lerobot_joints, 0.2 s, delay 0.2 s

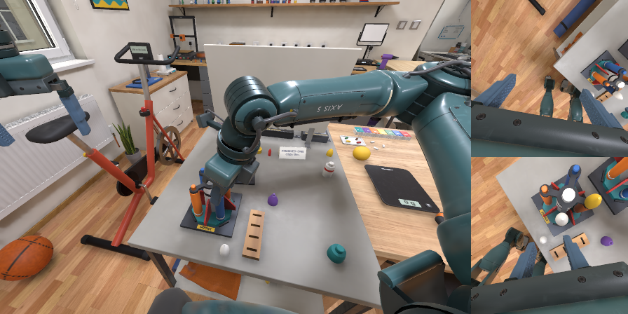R joints 105 40 -91 127 -86 80 45, 368 -79 193, 19 17 -97, 68 -74 1, 46. L joints 120 39 -97 83 -68 105 -135, 486 218 324, 0 0 -100, 0 -100 0, 110. Torso joints 329. Base. Camera 111 -26 489, 75 -24 -62, -30 -95 0
{"right_j1.pos": 105.2, "right_j2.pos": 40.0, "right_j3.pos": -91.1, "right_j4.pos": 126.8, "right_j5.pos": -86.2, "right_j6.pos": 79.5, "right_j7.pos": 45.1, "right_grip.pos": 42, "left_j1.pos": 120.3, "left_j2.pos": 39.1, "left_j3.pos": -97.4, "left_j4.pos": 82.9, "left_j5.pos": -67.9, "left_j6.pos": 104.6, "left_j7.pos": -134.8, "left_grip.pos": 100, "t1.pos": 328.8, "forward.pos": 0.0, "left.pos": 0.0, "turn_left.pos": 0.0}

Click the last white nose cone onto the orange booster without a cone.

{"right_j1.pos": 93.8, "right_j2.pos": 38.2, "right_j3.pos": -100.1, "right_j4.pos": 133.9, "right_j5.pos": -103.8, "right_j6.pos": 71.7, "right_j7.pos": 45.7, "right_grip.pos": 42, "left_j1.pos": 120.3, "left_j2.pos": 39.1, "left_j3.pos": -97.4, "left_j4.pos": 82.9, "left_j5.pos": -67.9, "left_j6.pos": 104.6, "left_j7.pos": -134.8, "left_grip.pos": 100, "t1.pos": 328.5, "forward.pos": 0.0, "left.pos": 0.1, "turn_left.pos": 0.0}
